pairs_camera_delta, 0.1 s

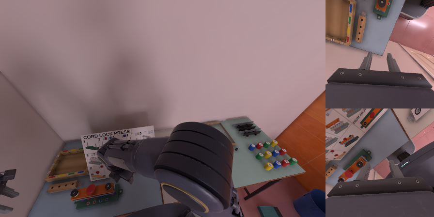R -168 313 530, 0 77 64, 90 27 -33, 52. L -571 351 438, 0 77 64, 41 58 -70, 40. Base. Camera 812, 0 -77 -64

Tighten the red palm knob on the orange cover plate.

R: position x=+0 y=+0 z=+0 rotation rx=+0.0 ry=+0.1 rz=-0.1 | L: position x=+1 y=-1 z=+0 | base forward=+0 left=+0 turn_left=+0.0
